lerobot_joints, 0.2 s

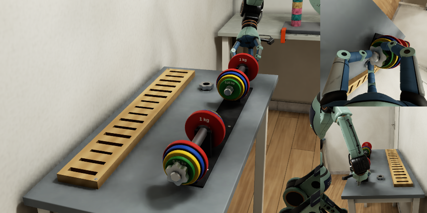R joints 43 38 103 33 80 -151, 309 -157 74, -12 75 -65, 13 66 74, 36, tips 0 -13 138, 32 8 145, -31 8 145. Torso joints 245. Base. Camera 0 1406 635, 36 -83 -42, -93 -37 -6
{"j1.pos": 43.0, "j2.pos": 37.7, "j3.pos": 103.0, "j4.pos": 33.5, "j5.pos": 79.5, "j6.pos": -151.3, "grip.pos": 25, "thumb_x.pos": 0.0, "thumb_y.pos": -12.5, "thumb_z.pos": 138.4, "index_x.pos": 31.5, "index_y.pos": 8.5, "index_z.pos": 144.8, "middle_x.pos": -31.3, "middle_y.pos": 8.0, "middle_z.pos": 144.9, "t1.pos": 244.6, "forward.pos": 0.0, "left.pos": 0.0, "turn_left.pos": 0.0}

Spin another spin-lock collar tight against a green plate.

{"j1.pos": 42.4, "j2.pos": 37.7, "j3.pos": 102.3, "j4.pos": 32.5, "j5.pos": 80.2, "j6.pos": -148.9, "grip.pos": 15, "thumb_x.pos": 0.0, "thumb_y.pos": -14.1, "thumb_z.pos": 139.4, "index_x.pos": 2.5, "index_y.pos": 2.5, "index_z.pos": 132.8, "middle_x.pos": -2.3, "middle_y.pos": 2.0, "middle_z.pos": 132.9, "t1.pos": 244.7, "forward.pos": 0.0, "left.pos": 0.0, "turn_left.pos": 0.0}
